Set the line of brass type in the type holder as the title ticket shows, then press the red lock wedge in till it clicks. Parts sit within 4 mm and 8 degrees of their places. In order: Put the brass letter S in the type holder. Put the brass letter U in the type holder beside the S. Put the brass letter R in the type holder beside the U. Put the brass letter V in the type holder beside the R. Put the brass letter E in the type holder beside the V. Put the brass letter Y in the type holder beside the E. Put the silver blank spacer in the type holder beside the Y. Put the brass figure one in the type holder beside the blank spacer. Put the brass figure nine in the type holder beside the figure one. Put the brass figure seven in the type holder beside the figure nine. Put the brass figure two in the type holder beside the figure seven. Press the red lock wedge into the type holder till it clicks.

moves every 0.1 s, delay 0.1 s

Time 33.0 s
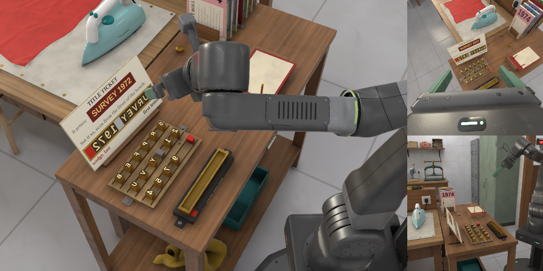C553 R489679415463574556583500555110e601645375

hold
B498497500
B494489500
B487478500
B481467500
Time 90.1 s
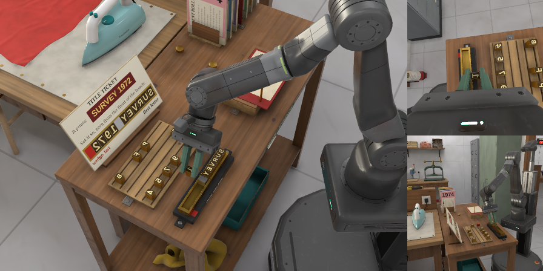C553 R494764413479585451413507549020e576653432

R512510490499500499500
R506507498
hold
R501500501
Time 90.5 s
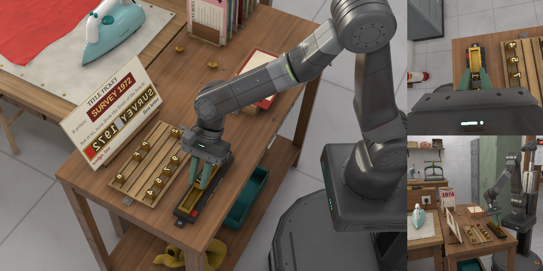C553 R498768409480585451413509549020e576652430

hold
hold
R501501501
R502503501
R501503501
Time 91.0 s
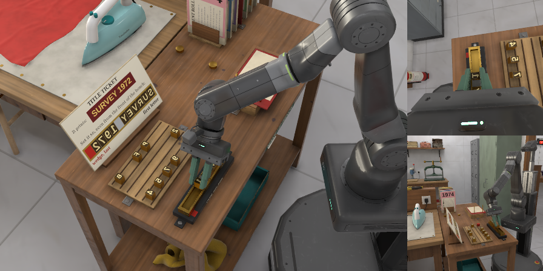C553 R498768410480585451413509549020e576653430

R499501502
R499501502501500502500
R501503501503500504500
R502504501503500506500
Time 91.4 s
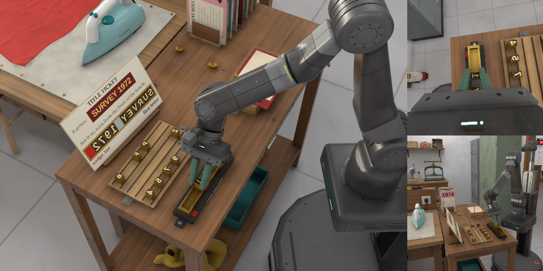C553 R498770410479585451413507549020e575653430

R502504501503500505500
R502502501502500503500
hold
hold
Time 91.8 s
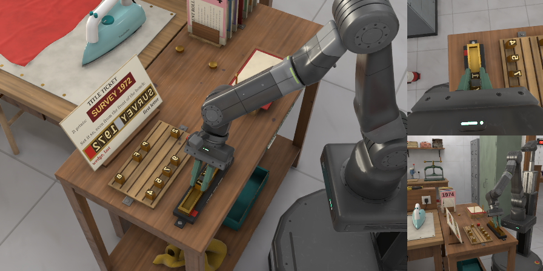C553 R499771410474585454413500550020e577652429

R501500501500500500512
hold
hold
hold
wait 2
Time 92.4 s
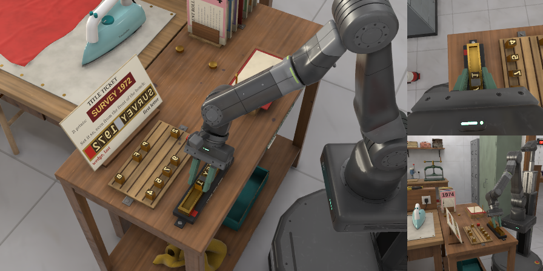C553 R499771410474585454413500550032e577652429

R501498500
R501491500
R499484502
R492483512
R482487524
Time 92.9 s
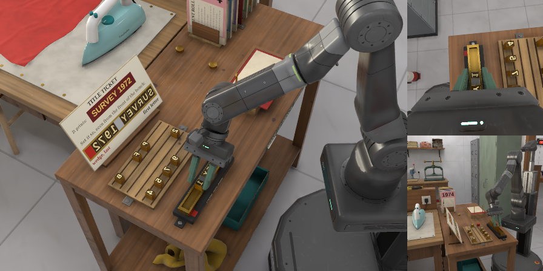C553 R498768411474585454413500550032e579651430

R473494535
R470501540501500499500
R474507536
R480510527
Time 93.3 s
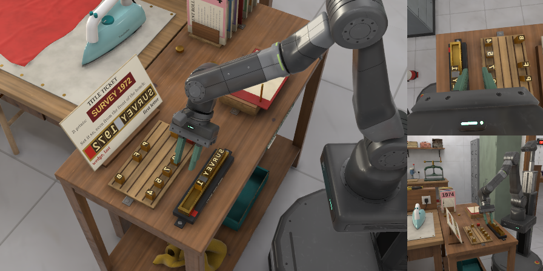C553 R488765424475586455413500549032e573654435

R488511515
R495509506
R500505502
hold
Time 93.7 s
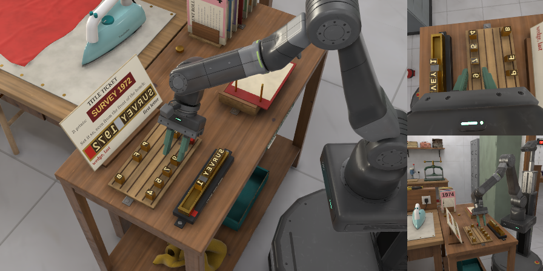C553 R482770432475586455413501549032e565658438

hold
hold
R501507499
R501514499
R501514499
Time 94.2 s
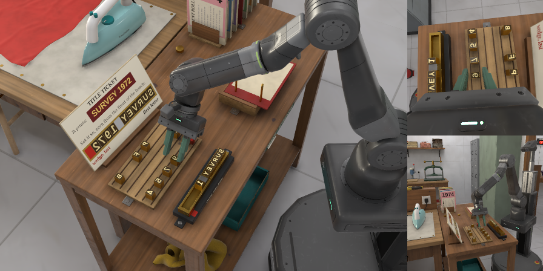C553 R482771432475586455413500550032e564659438

R501508499
R501503500
hold
hold
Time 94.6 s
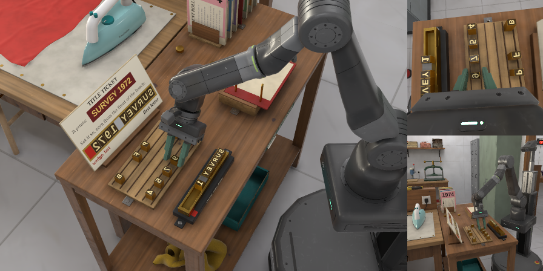C553 R482776432475586455413500550032e562660439

R501499500500500500482
hold
hold
hold
hold
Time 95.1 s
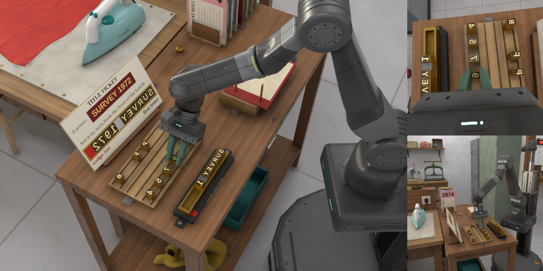C553 R482776432475586455413500550021e562660439

hold
R501498499500500500492
R501491499
R501482498
R505475492
R509473483499500499500
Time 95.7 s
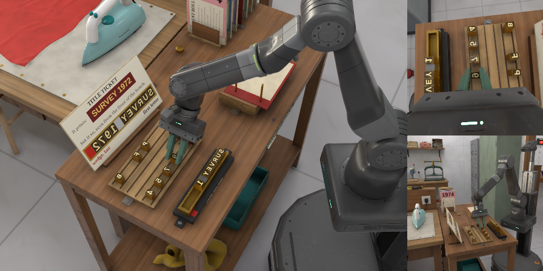C553 R482771431475586455413500550020e566658437

R514478471498500497500
R518485461498500497500
R521493458498499497500
R522500460498499497500
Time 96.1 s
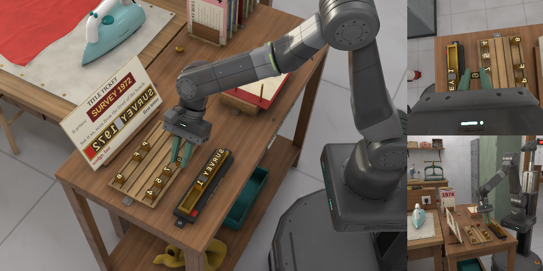C553 R487763420477586454413504550020e572654433

R519507469
R516511479499500498500
R510511491
R505508498
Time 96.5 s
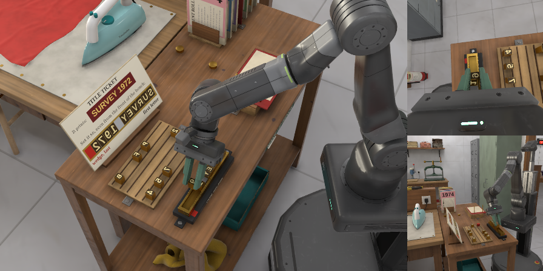C553 R495766406481586452413508549020e576653428

R502503501
hold
hold
R501499500
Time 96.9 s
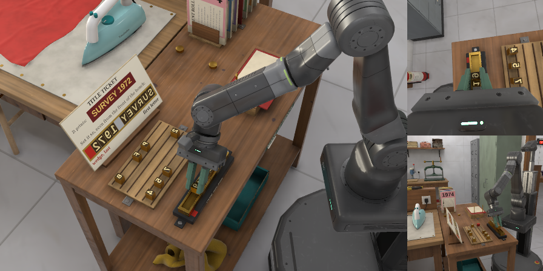C553 R496768406481586452413509549020e575653428

R501500500
R502501501
R502503501
R500502502
R499501502
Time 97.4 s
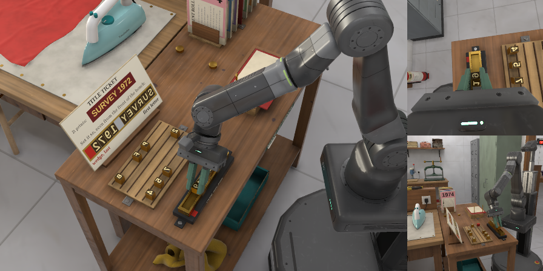C553 R496769406481586452413509549020e575653428

R500501501501500502500
R501503501502500505500
R502504501503500506500
R502504501503500505500
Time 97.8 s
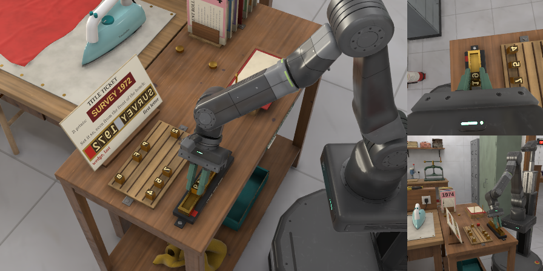C553 R496770407477586454413503549020e575653428

R502502501
hold
hold
R501500501500500500512
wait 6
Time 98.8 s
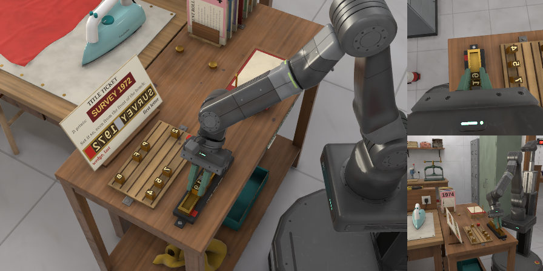C553 R497771407475586455413500549020e576653428

hold
hold
hold
R501495500
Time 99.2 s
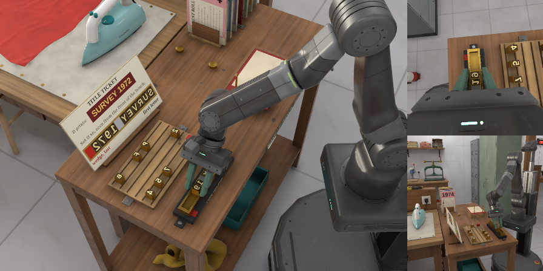C553 R497771407475586455413500549032e576653428

R501487500
R495483505
R484485514
R473490523
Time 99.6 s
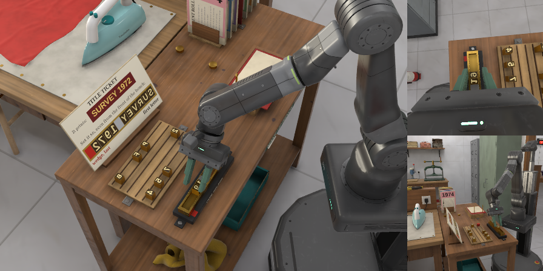C553 R495766408475586455413500549032e578652428

R465497529
R466504529
R472509524499500501500
R482511516
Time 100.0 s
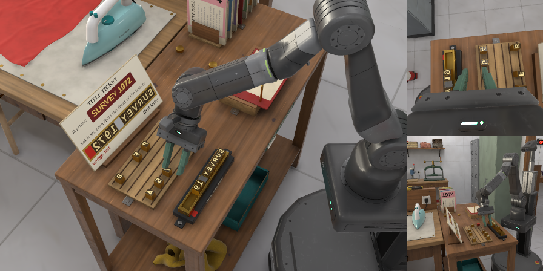C553 R481766420475586455413501549032e569656432

R491510509
R497507503
hold
hold
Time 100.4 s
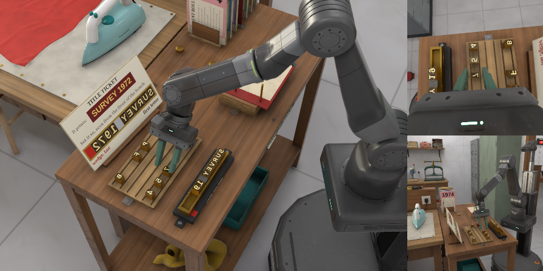C553 R477770423474585454413500549032e562660435

hold
R501507499
R501514499
R501514499
R501508500
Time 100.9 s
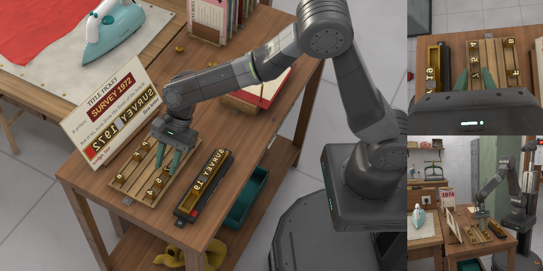C553 R477773423474585454413500549032e560661435

R501503500
hold
hold
R501499500500501500482
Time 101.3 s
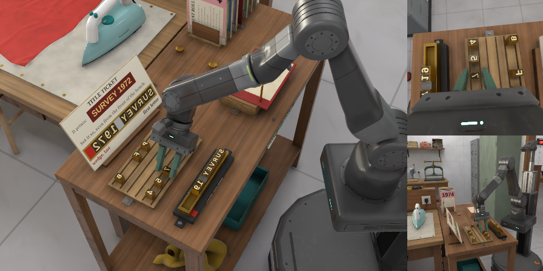C553 R477776423474585454413500549032e559662435

hold
hold
R501500500
hold
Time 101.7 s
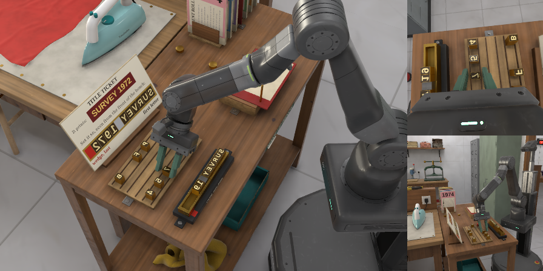C553 R477776423474585454413500550022e559662435

hold
R501498500
R501491500500500500492
R502482499
R506475493500499499500
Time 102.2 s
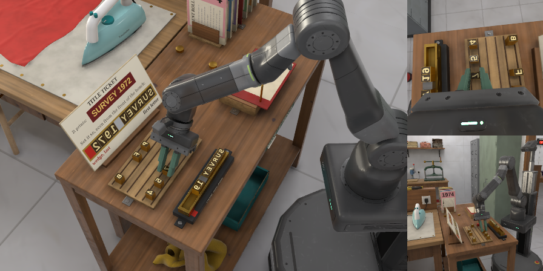C553 R477774423474585454413500550020e560661435

R511474486499499498500
R517478477499500498500
R523485469498500497500
R527493466498500497500
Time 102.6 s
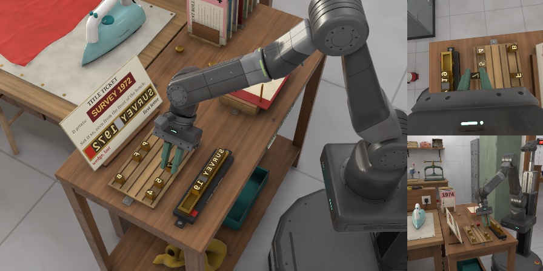C553 R482764416476585453413503550020e570655431

R527500468498500497500
R523507475
R517512484499500498500
R511510493
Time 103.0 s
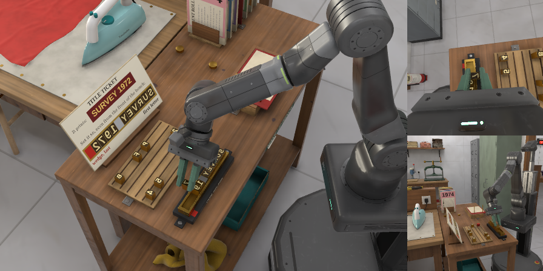C553 R493765403479585452413507549020e575653427

R505507499
hold
R501501500
hold
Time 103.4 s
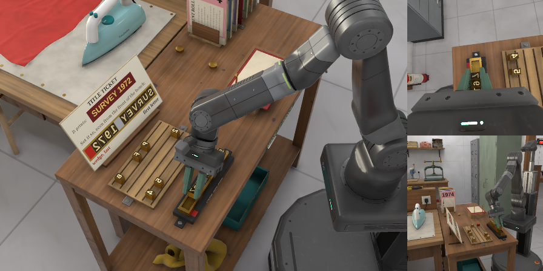C553 R494768402480585451414508550020e574654427

hold
R501501501
R501503501
R500502501
R499501502
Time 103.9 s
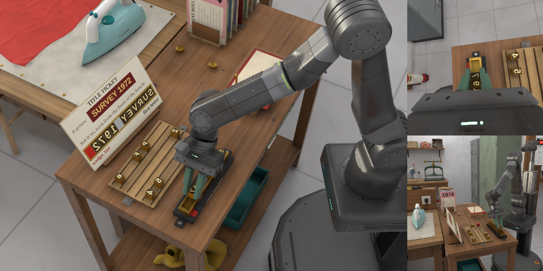C553 R494769403480585451413508549020e574654427

R500502502501500502500
R501503501502500504500
R502503501503500505500
R503503501503500505500
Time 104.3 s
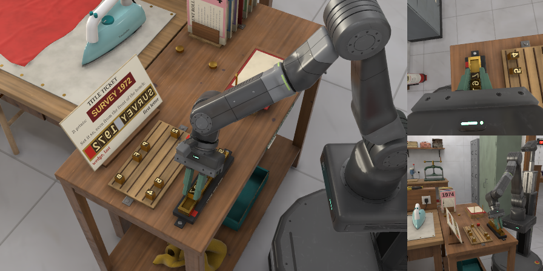C553 R494770403478585452413505549020e573654427

R502502501
hold
R501500501500500500500
hold
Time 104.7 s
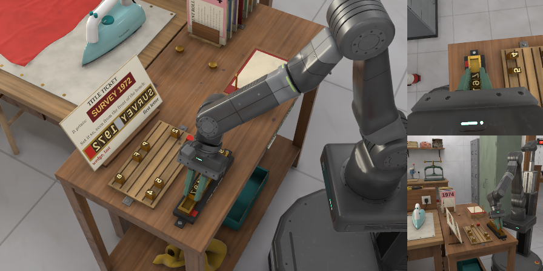C553 R495771403474585454413500550020e575653426

hold
R502500501500500500512
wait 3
R501500500
hold
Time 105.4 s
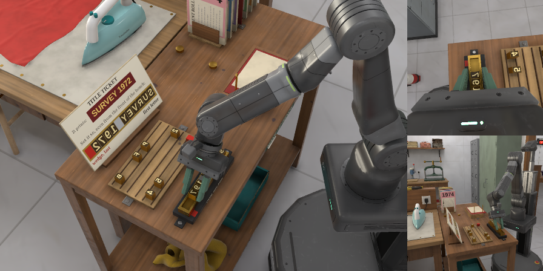C553 R495771403474585454413500550032e575653427

R501498500
R501491500
R500484502
R497484516
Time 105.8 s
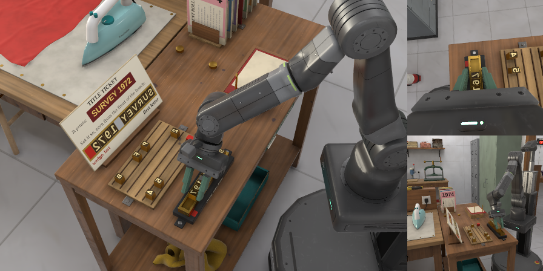C553 R495769403474585454413500550032e576653427

R492488532
R488493545
R487496552
R486499555
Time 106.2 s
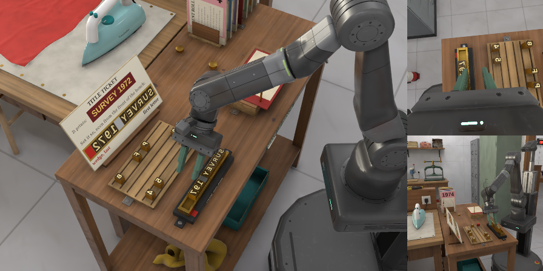C553 R491765418474585454413500550032e576653431

R486500554501499500500
R487503554
R487505552
R489507545
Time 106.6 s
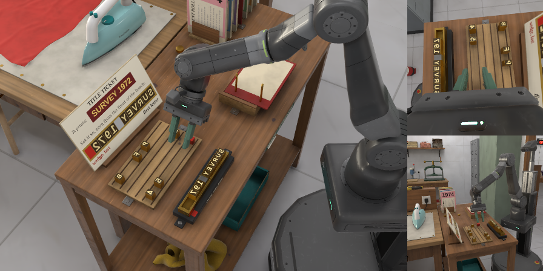C553 R485765442475585454413500549032e569656441

R492509534
R496509520
R498508510
R500505503
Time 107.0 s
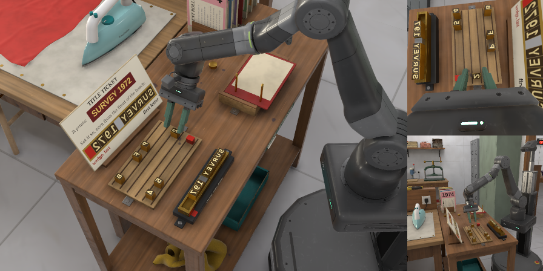C553 R481769455475585454413500549032e563661448

hold
hold
R500506499
R500514499500501500500
R500514499
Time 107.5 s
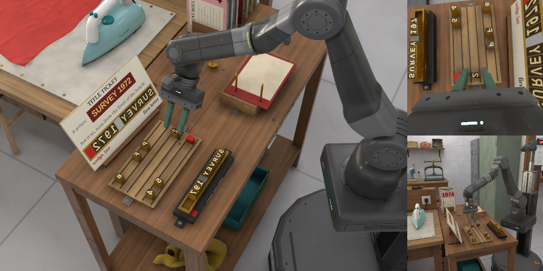C553 R481771455475585455413500549032e561662449

R501508499
hold
hold
R501499500500500500482
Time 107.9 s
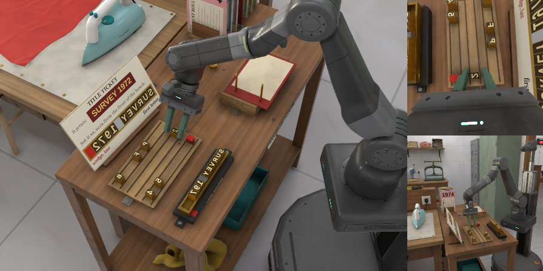C553 R481776455475585455413500550032e559663450

hold
hold
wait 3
R500498499500500501492
R500491499
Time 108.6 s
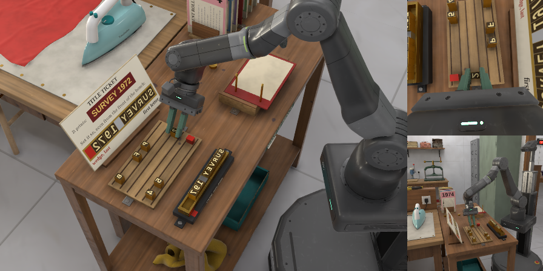C553 R481776455475585455413501549020e559663450

R501482498
R503477487500500499500
R505476473
R506480460499500499500
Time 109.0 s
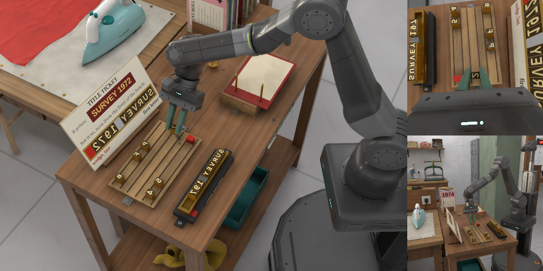C553 R481769453475585454413501550020e562661448

R507486452499500498500
R507491447499500498500
R508494447499500498500
R509496447498500498500
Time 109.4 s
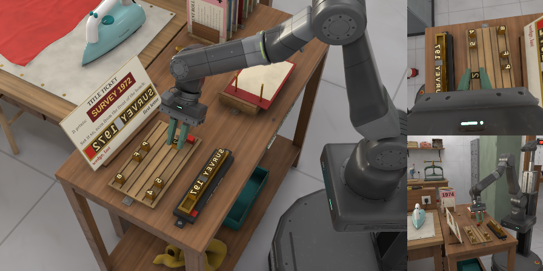C553 R483763433477586454413503550020e569656439

R509498447
R511501448499499498500
R512504451499499498500
R513508462499500499500
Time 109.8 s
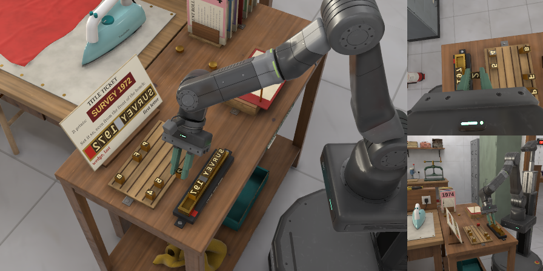C553 R487763411479586452413506549020e572654430

R512510474499500499500
R510509489499500499500
R506507499
hold
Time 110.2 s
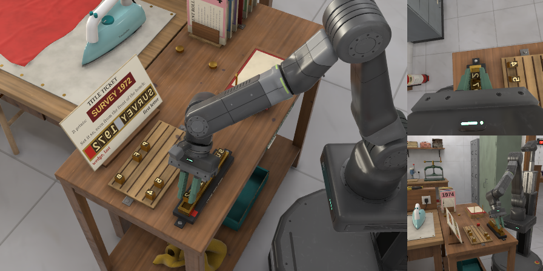C553 R492767398481585452413508549020e573654425

hold
R501499501
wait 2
R501499500
R501500500
R501502501
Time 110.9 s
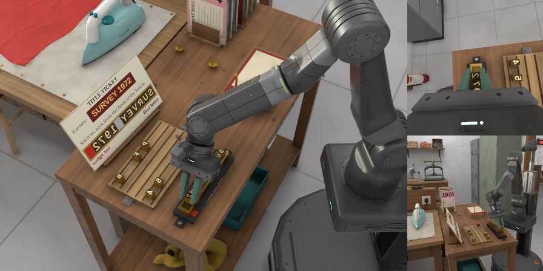C553 R492768399481585451413509549020e573654425

R501503502
R500501502
R499501502500500501500
R500502501502500503500
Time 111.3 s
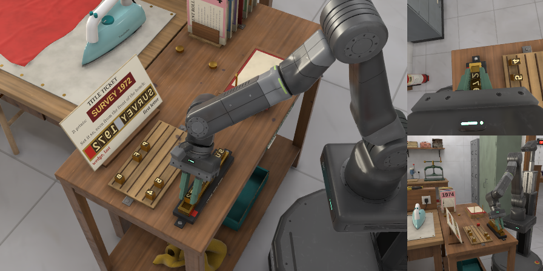C553 R492769399481585451413509549020e572655426

R502503501503500505500
R503504501503500506500
R503504501502500504500
hold
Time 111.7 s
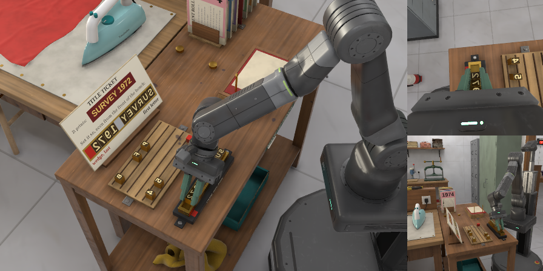C553 R493771400474585455413500549020e573654425

hold
R502500501500500500512
hold
hold
hold
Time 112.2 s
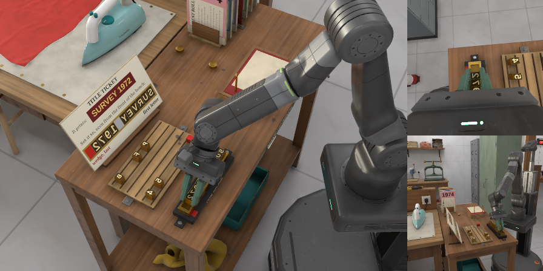C553 R493771400474585455413500549020e574654425

R501498500
R500491500
R500484502
R501484515
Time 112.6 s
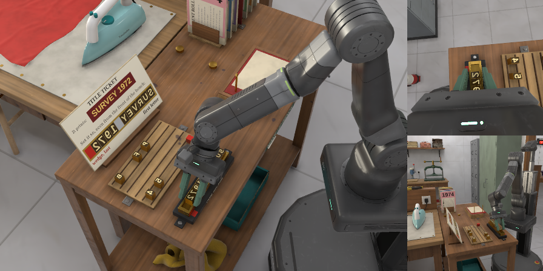C553 R493770400474585455413500549032e574654425

R501488530
R500493543
R499496549501500499500
R499498552
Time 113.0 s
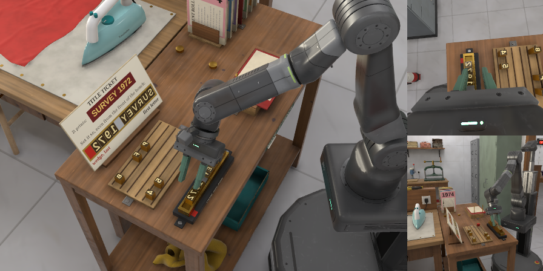C553 R493765411474585455413500549032e577652430

R499501552
R500503552501500500500
R500505550
R500507542
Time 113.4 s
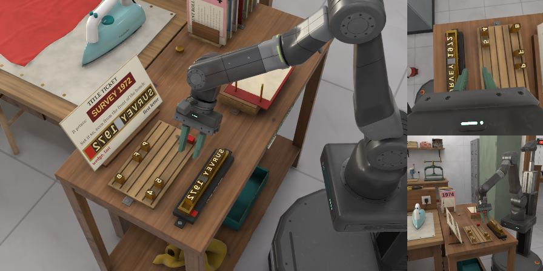C553 R492765434475586456413500549032e574653438

R499510532501500500500
R500509519
R501508509
R501504502
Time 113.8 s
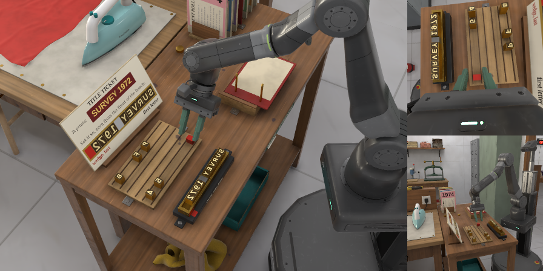C553 R492769448475586456413500549032e570656445

R501501500
hold
hold
R501507500
R501514500500501500500
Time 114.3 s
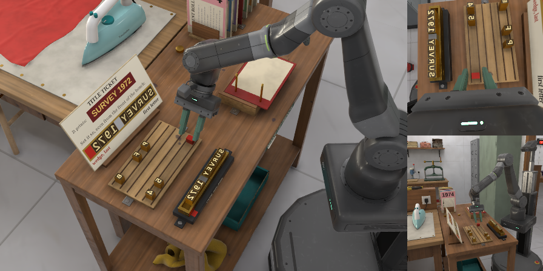C553 R492770449475586456413500549032e569657445

R501513500
R501508500
hold
hold
